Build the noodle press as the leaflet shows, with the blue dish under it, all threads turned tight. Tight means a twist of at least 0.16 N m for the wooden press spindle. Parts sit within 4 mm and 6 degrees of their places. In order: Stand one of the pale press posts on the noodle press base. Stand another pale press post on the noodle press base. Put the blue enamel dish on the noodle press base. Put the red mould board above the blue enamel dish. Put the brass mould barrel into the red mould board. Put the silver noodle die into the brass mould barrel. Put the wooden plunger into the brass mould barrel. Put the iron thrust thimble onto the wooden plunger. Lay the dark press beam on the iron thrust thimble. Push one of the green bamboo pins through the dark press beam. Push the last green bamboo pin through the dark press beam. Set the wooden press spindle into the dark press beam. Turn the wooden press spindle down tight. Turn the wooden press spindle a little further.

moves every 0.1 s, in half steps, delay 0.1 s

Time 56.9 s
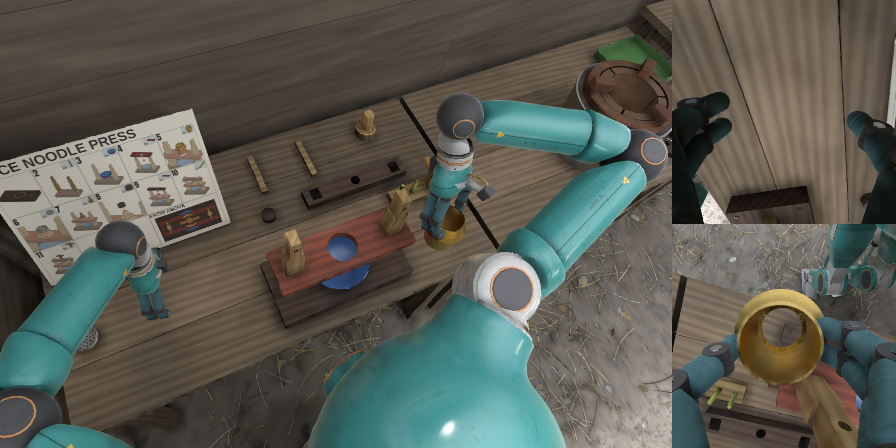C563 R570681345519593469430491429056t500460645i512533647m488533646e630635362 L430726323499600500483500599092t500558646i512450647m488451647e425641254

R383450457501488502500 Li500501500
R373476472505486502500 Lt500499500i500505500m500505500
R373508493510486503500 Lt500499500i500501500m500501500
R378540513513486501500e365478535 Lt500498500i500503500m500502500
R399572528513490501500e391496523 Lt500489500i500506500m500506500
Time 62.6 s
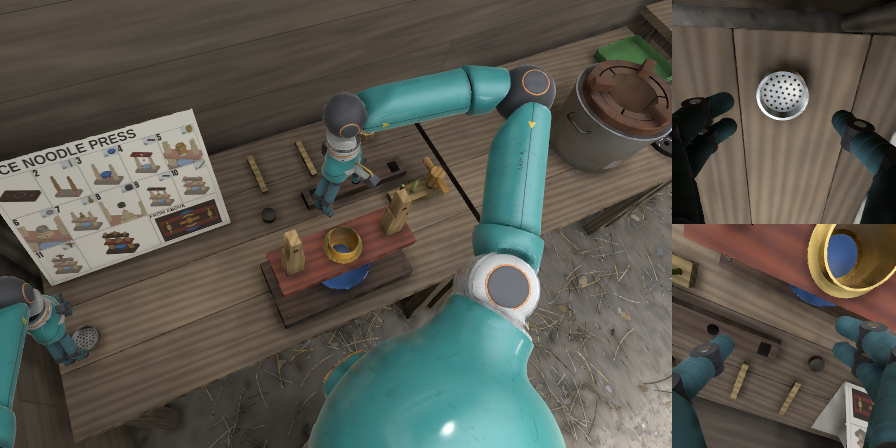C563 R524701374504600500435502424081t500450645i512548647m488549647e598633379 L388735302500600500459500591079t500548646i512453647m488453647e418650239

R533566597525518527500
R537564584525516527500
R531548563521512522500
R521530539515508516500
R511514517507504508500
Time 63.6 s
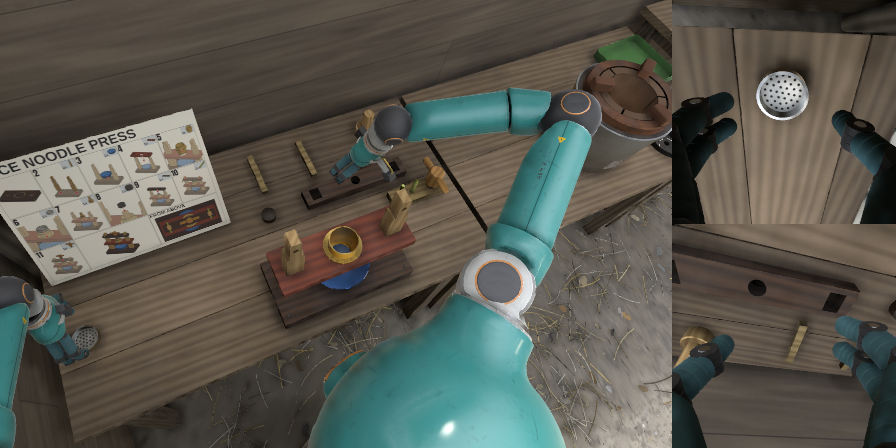C563 R533717397481595523424501435081t500450645i512548647m488549647e614637374 L388735302500600500459500591079t500548646i512453647m488453647e418650239

L500516500i500505500m500505500
L500526500498500501500t500495500i500505500m500505500e502508512
L501532502i500505500m500505500
L501536502t500496500i500505500m500505500
L500538500t500496500i500505500m500505500
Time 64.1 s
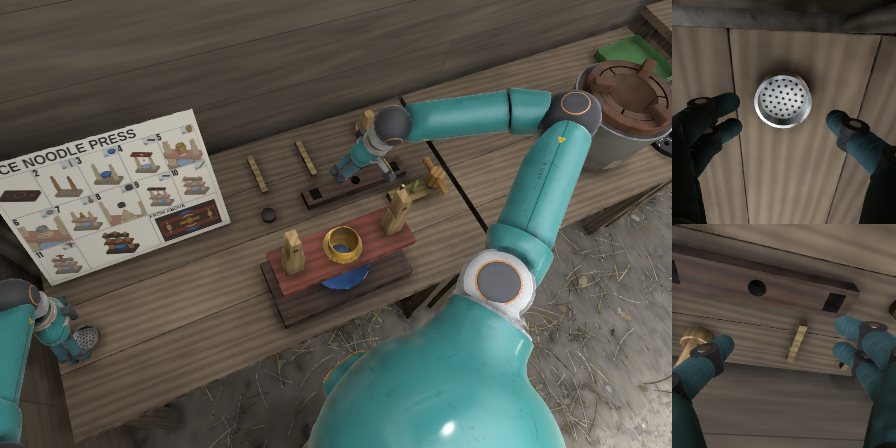C563 R533717397481595523424501435081t500450645i512548647m488549647e614637374 L389742302500600499459500591066t500542646i512459647m488459647e419653241

L499530498t500495500i500505500m500505500
L500520500t500495500i500505500m500505500
Lt500495500i500505500m500505500
Lt500495500i500505500m500505500
L500500500t500495500i500505500m500505500
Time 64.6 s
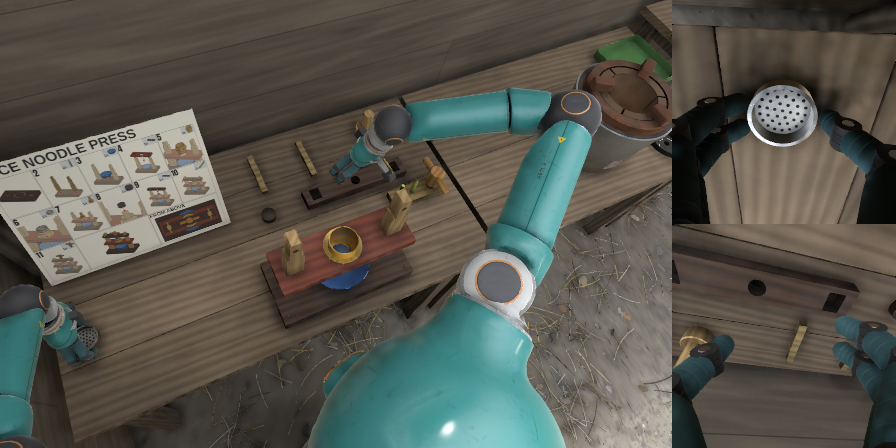C563 R533717397481595523424501435081t500450645i512548647m488549647e614637374 L389747302500600499459500591054t500536646i512465647m488466647e419656242

Lt500499500i500505500m500501500
Lt500495498i500503499m500503499
Lt500489498i500506499m500507499
Lt500485496i500509498m500510498
Lt500486497i500510498m500510498
L500496500t500486497i500511498m500511498
L502480499
L506460500500502500500
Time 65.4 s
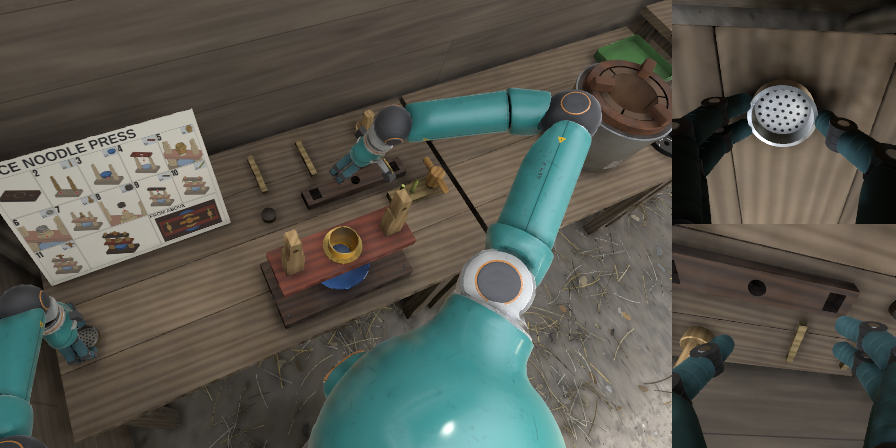C563 R533717397481595523424501435081t500450645i512548647m488549647e614637374 L389746302500600499459500591049t500533645i512467647m488467647e419655242

L534440500498508501500
L566428498496512501500
L593426496494516502500
L609430494494518502500
L617436492494520500500e507442484
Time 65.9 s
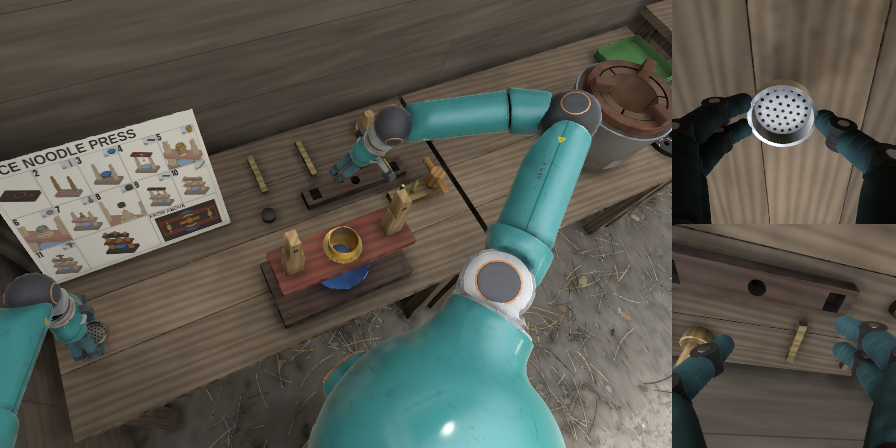C563 R533717397481595523424501435081t500450645i512548647m488549647e614637374 L407728301498600497470503595049t500533645i512467647m488467647e419641235

L619442491496520500500e513444495
L621446492496518500500e513454506
L623448491494518500500e512464510
L623444496496520500500e518462523
L624452495495520498500e521462533
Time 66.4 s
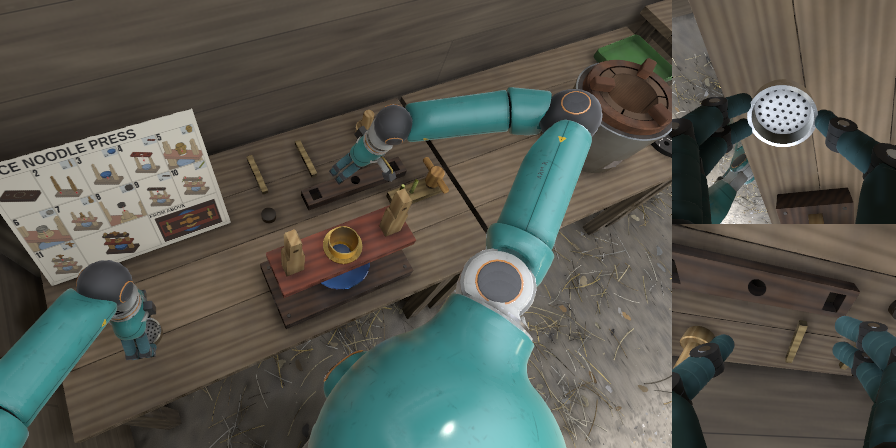C563 R533717397481595523424501435081t500450645i512548647m488549647e614637374 L436714299495600493485506599049t500533645i512467647m488467647e422628236

L625450501495518498500e525464544
L624454504497518497500e531466552
L623456508497520499500e538464560
L625454512499520498500e545466566
R500500500 L625458518499520496500e554470574
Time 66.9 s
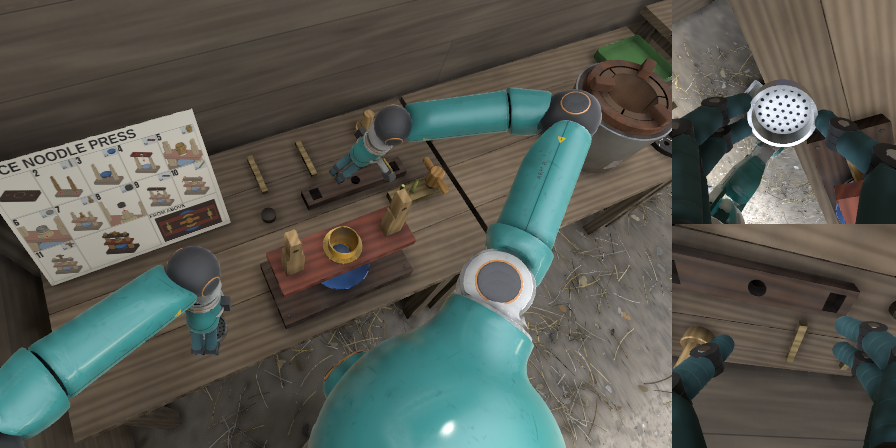C563 R533717397481595523424501435081t500450645i512548647m488549647e614637374 L470702300494599491503509600049t500533645i512467647m488467647e431618251

L622458528499520496500e562472577
L619462542500520496500e570478580
L614466552502520495500e575484578
L609472565503518497500
L601480579505518496500
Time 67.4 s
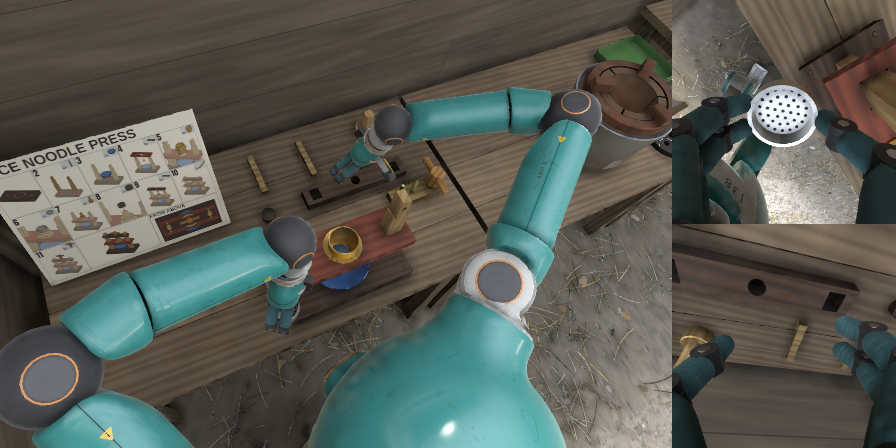C563 R533717397481595523424501435081t500450645i512548647m488549647e614636374 L505691312495600493523508597049t500533645i512467647m488467647e451613272

L588490595507516495500
L575500606507514495500
L556514611507510495500
L540530609509506495500
L522538579
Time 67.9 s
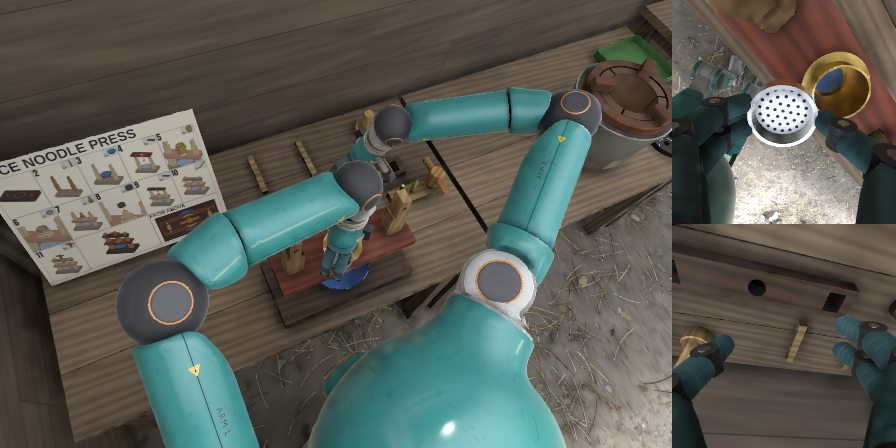C563 R533717397481595523424501435081t500450645i512548647m488549647e614636374 L523692337498600497534503594049t500533645i512467647m488467647e472622289

L506538545
L498522518
L498508505
hold
L498500501503500501500
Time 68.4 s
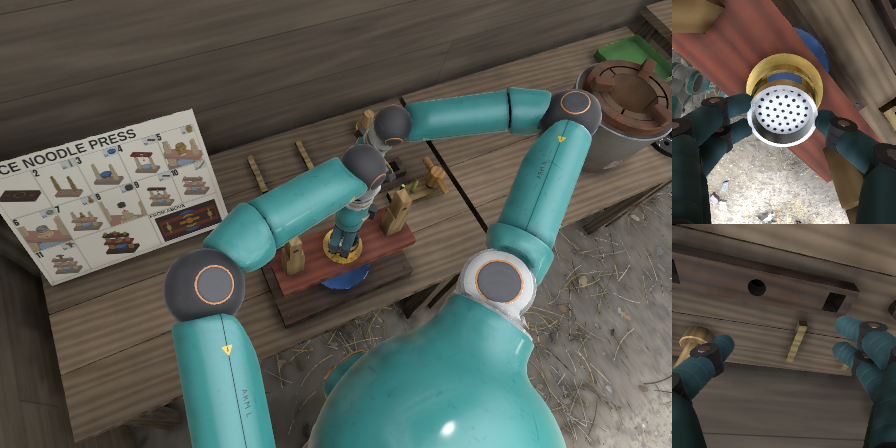C563 R533717397481595523424501435081t500450645i512548647m488549647e614636374 L525698346499600499535501594049t500533645i512467647m488467647e475627292

hold
hold
hold
L498502501
L498504501499500498500
L498506501
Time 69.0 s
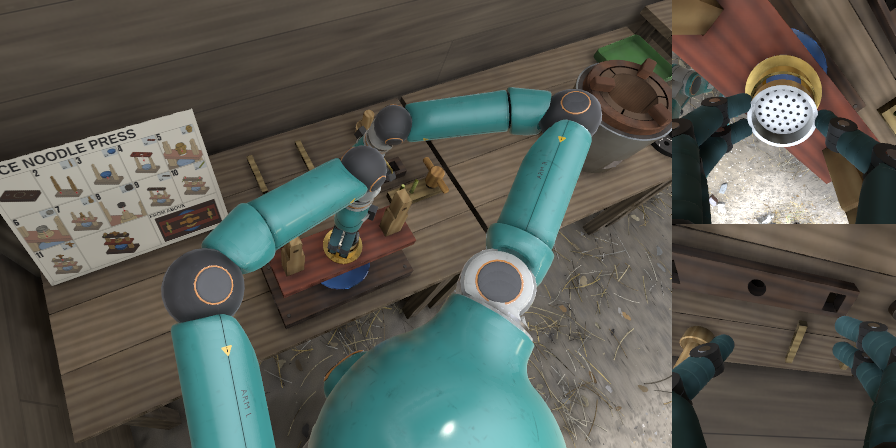C563 R533717397481595523424501435081t500450645i512548647m488549647e614636374 L524698346499600500535500594049t500533645i512467647m488467647e475627292

L500508500
L500510500
L500508500
L500508500
L500508500
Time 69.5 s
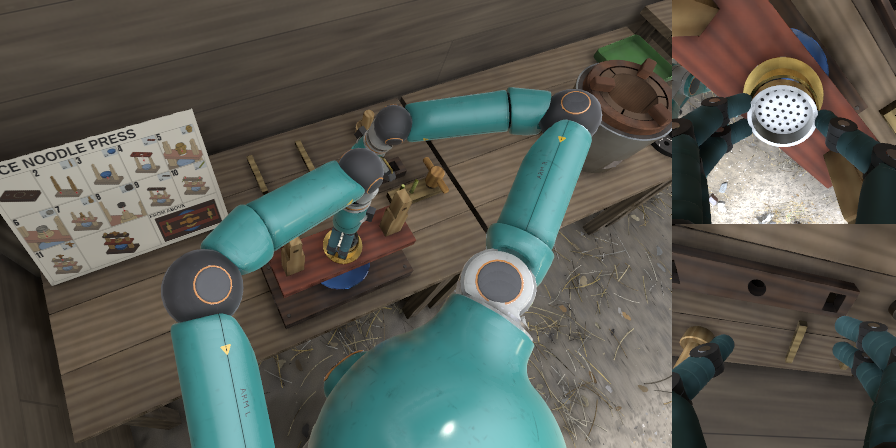C563 R533717397481595523424501435081t500450645i512548647m488549647e614636374 L524701346500600500535500594049t500533645i512467647m488467647e474628293

hold
hold
L502500499
hold
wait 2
R507496523500504500500t500508500i500492500m500492500 L500498500t500493499i500506499m500506499
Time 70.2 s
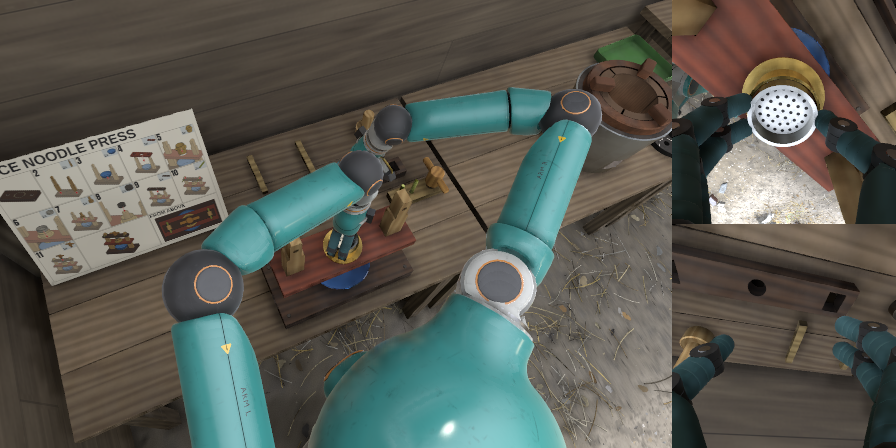C563 R533717397481595523424501435081t500450645i512548647m488549647e614636374 L524701346500600500535500594049t500533645i512467647m488467647e474629293

R514490553500508500500t500511500i500488500m500489500 L500496500t500499500i500501500m500501500
R524482589500512500500t500510500i500488500m500488500 Lt500501500i500498500m500498500
R531476619500516500500t500507500i500495500m500495500 Lt500502500i500497500m500497500
R536480634500518500500i500496500m500495500 Lt500503500i500496500m500496500
R535490636500520500500t500501500i500499500m500499500e466504517 L500498500t500508500i500493500m500493500
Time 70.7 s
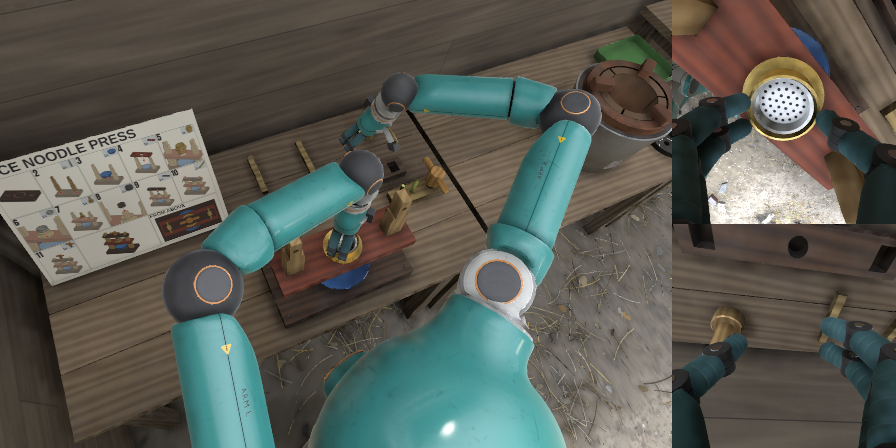C563 R539712422484596525417500445057t500462645i512537647m488537647e613637374 L524701346500600500535500594054t500536646i512465647m488465647e474628293

R535510635500520500500t500506499i500494499m500494499e451506523 L500482500t500509500i500492500m500492500
R531526625500518500500t500502500i500498500m500498500e444518526 L497462497e501474491
R523540588500512500500t500507499i500495499m500494499 L484438476
R514544548502508499500t500499500i500501500m500501500 L469422452
R505528518503504501500 L454420425i500499500
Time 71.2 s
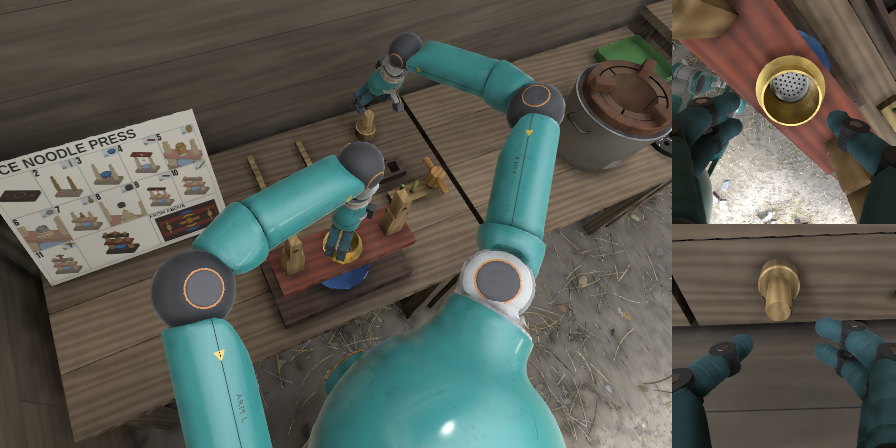C563 R546720449487596526410500456047t500468645i512532646m488532646e601641380 L521689341500600501535500594070t500544646i512457647m488457647e470620288

R501510504t500497501 L443426408
L437434402
L433442399
L431448398e427464404
L430450396e433470397
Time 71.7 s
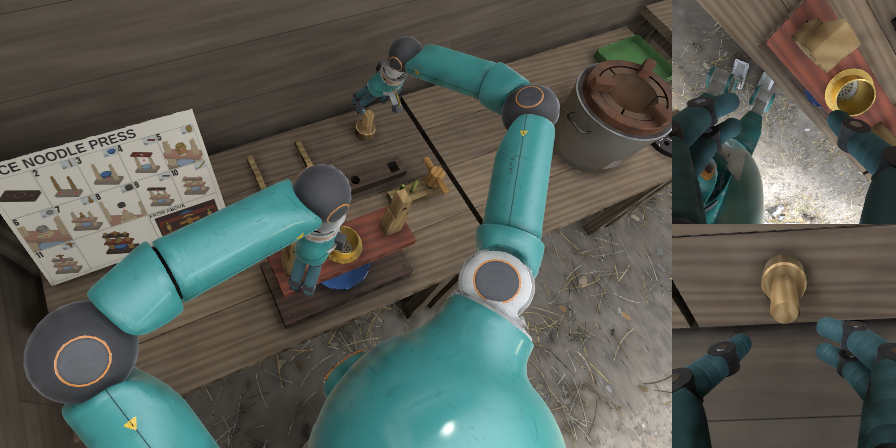C563 R546721450487596526410499457052t500464646i512534646m488534646e601642380 L505672315500600501534499594071t500544646i512457647m488457647e449608265

L430452396e435482392
L428456397e438492384
L426456398e448498381
L428456397e456504375
L428456397e465514374
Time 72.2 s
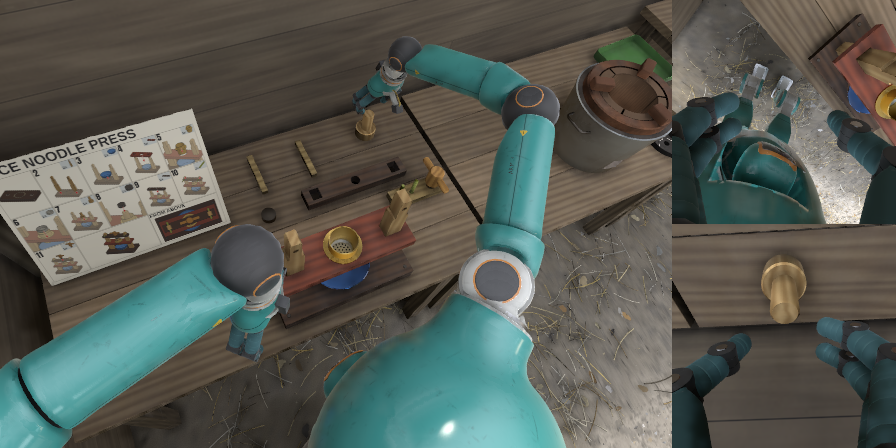C563 R546721450487596526410499457052t500464646i512534646m488534646e601642380 L484658284500600501534499594071t500544646i512457647m488457647e434605233

L433460404e476518381
L448468426
L466478451496500501500
L482490477
hold
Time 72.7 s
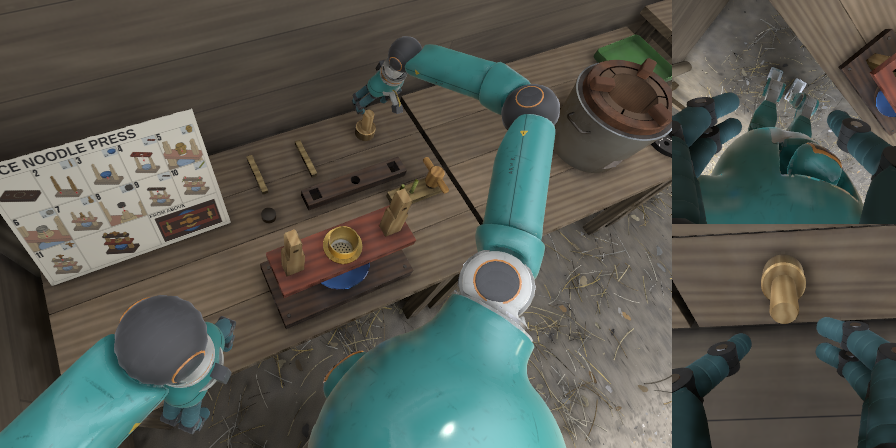C563 R546721450487596526410499457052t500464646i512534646m488534646e601642380 L474652270500600500534500594071t500545646i512457647m488457647e430609212

hold
hold
R500506500t500504500i500496500m500496500
R499516498t500505500m500495500
R499528498499500498500t500505500i500496500
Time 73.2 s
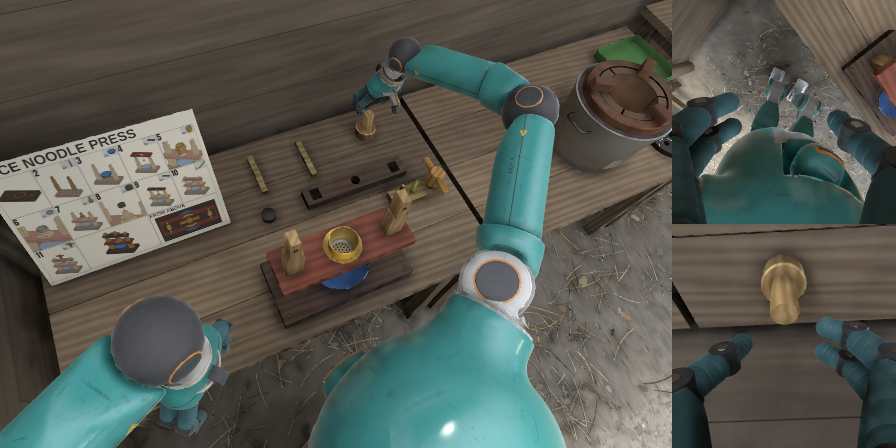C563 R546723450487596526410500457045t500468646i512531646m488531646e600642381 L474652270500600499534501594071t500545646i512457647m488457647e430609212

R500534500t500505500i500496500m500495500
R500538500502500499500t500505500i500496500m500495500
R502536499t500505500i500496500m500495500
R500530500t500505500i500496500m500495500
R500520500t500505500i500496500m500495500
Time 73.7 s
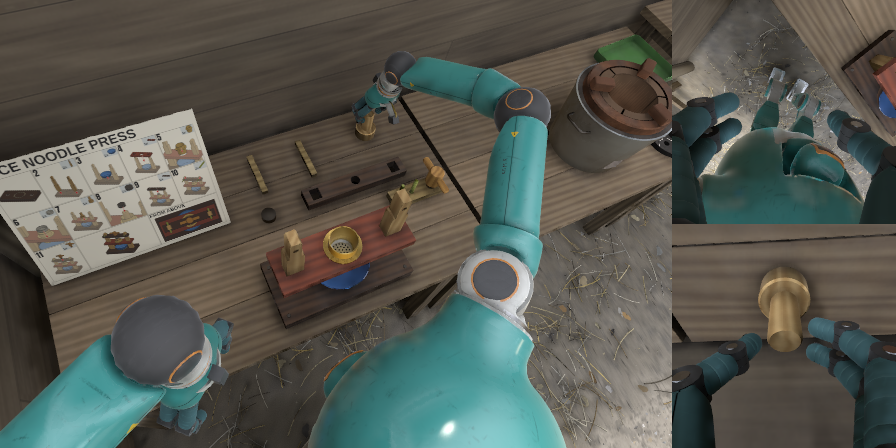C563 R546732450487596527410500457033t500475646i512526646m488525646e598645382 L474652270500600499534501594071t500545646i512457647m488457647e430609212

R500510500t500505500i500496500m500495500
Rt500505500i500496500m500495500
Rt500505500i500496500m500495500
Rt500500499i500496500m500501500
Rt500499500i500496501
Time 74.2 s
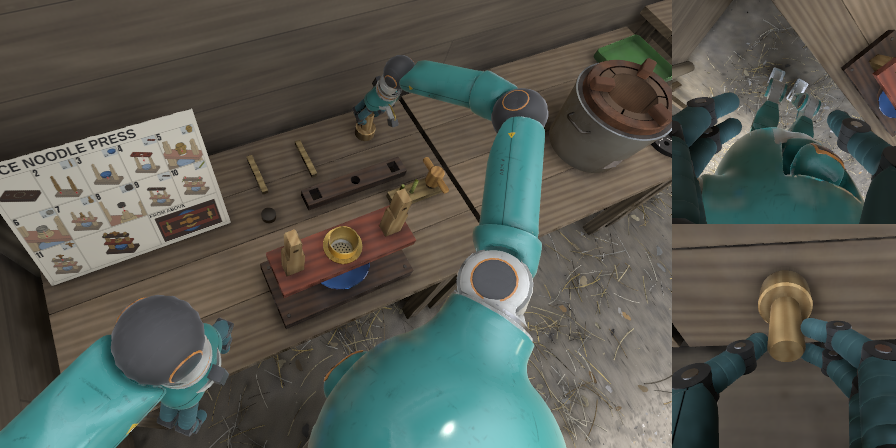C563 R546733450488595527410500457025t500479646i512521646m488521647e598646382 L474652270500600499534501594071t500545646i512457647m488457647e430609212

Rt500505499i500499500m500496499
Rt500513496i500495498m500490497
Rt500514495i500494497
R500498500t500515494i500491496m500488496
R499480498499498498500i500491497
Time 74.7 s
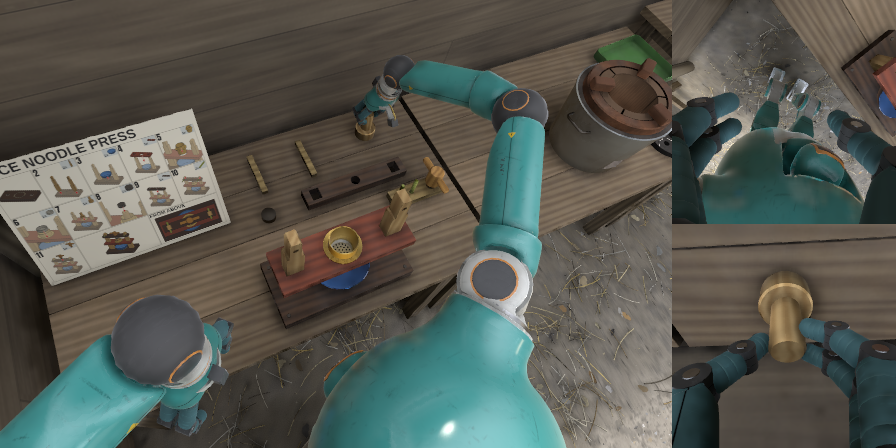C563 R546733450488596527410500457021t500481645i512520646m488520647e598646382 L474652270500600499534501594071t500545646i512457647m488457647e430609212

R497458493499492498500i500491497m500487496
R490432468498474494500
R483414438496454489500t500515494i500490497m500486496
R475408413494440485500t500517493i500488496m500485495
R473412401494434485500t500519492i500487496m500484494
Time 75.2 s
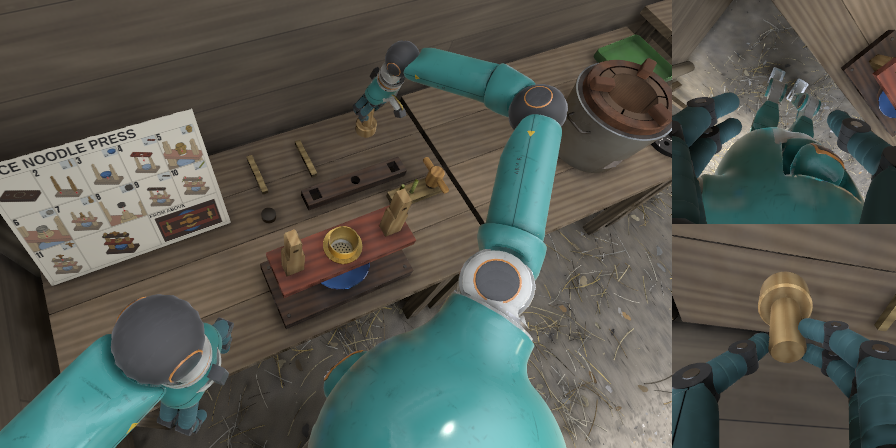C563 R543715438487597521427505432020t500482645i512519646m488520647e605639378 L474652270500600499534501594071t500545646i512457647m488457647e430609212

R472418393492428486500
R472422389491424488500i500488496
R473428386490420491500
R474432383491416493500
R473438380492416495500
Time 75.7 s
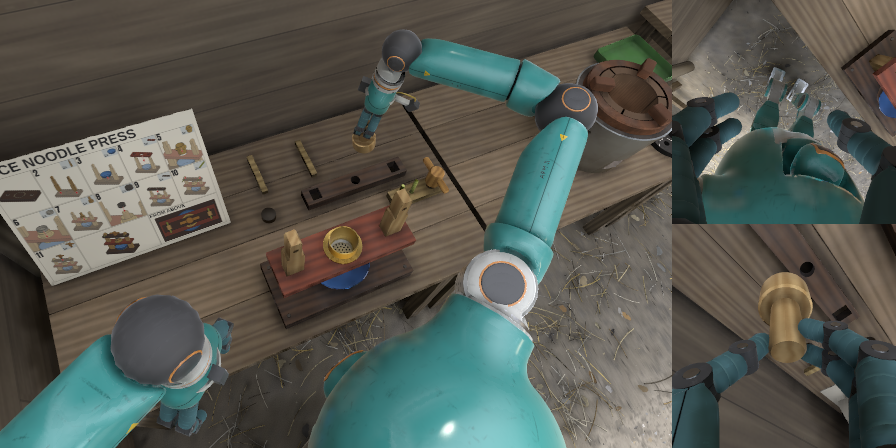C563 R535693405487599504498504400020t500482645i512519646m488520646e612634374 L474652270500600499534501594071t500545646i512457647m488457647e430609212

R474442377490416497500
R476450372489416500500
R478458369488416502500
R477468367490420506500e487486501
R476476366488424509500e482484503
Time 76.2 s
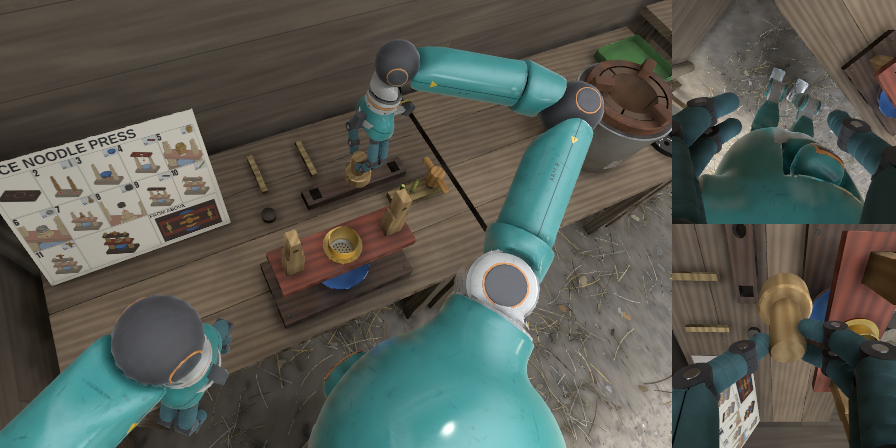C563 R530682374488599488562498421020t500482645i512519646m488520646e611631373 L474652270500600499534501594071t500545646i512457647m488457647e430609212

R478486365487426509500e477488507
R479500373487430511500e469492510
R485514405491446510500
R490522442492464507500
R496516474495482504500
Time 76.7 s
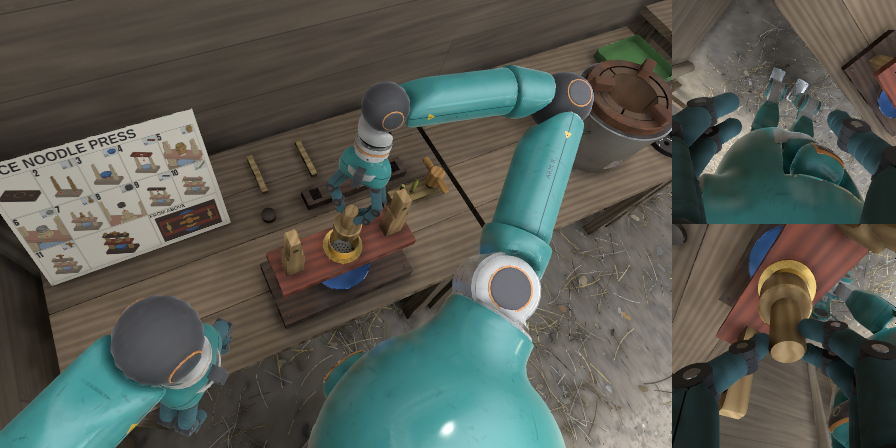C563 R526682346490596474593500464020t500482645i512519646m488520646e605629375 L474652270500600499534501594071t500545646i512457647m488457647e430609213

R499506492
R497500499498500501500
R498500501
hold
hold
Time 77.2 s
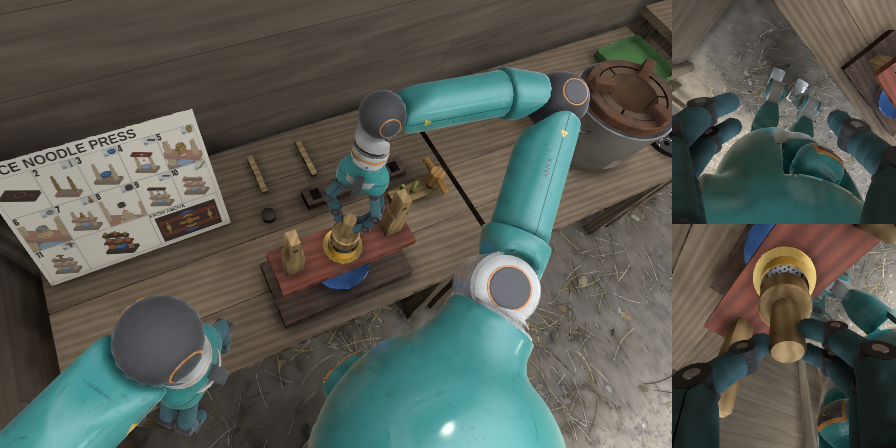C563 R526683345490596473594500467020t500482645i512519646m488520646e605629376 L474652270500600499534501594071t500545646i512457647m488457647e430609213

R498502501499500498500
R496506501498500494500
R498508501
R500510500
R500510500
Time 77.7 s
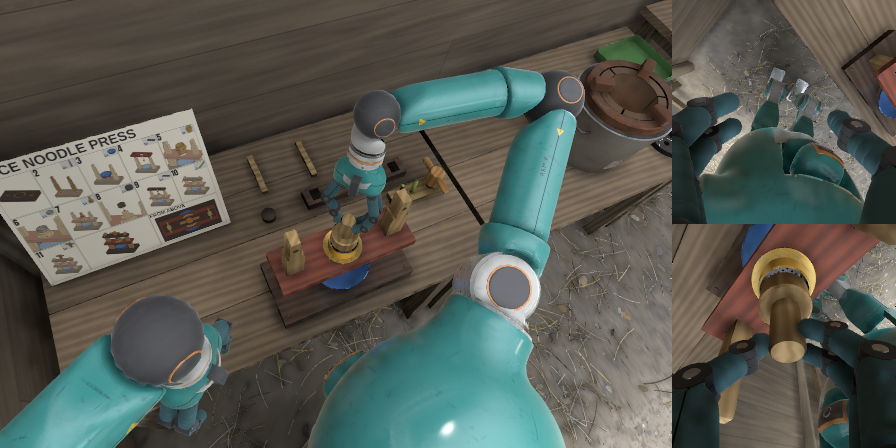C563 R525685345493596472594497467020t500482645i512519646m488520646e603630376 L474652270500600499534501594071t500545646i512457647m488457647e430609213

R500510500
R500510500
R500510500
R502510499
R502510499
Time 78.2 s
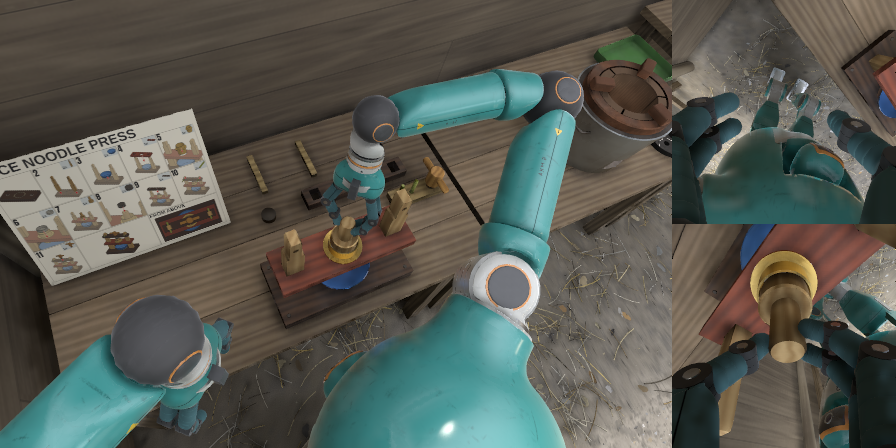C563 R526688345493596472594497467020t500482645i512519646m488520646e603630377 L474652270500600499534501594071t500545646i512457647m488457647e430609213

R500510500
R498512501
R500512500
R500510500
R500510500t500518493m500483494
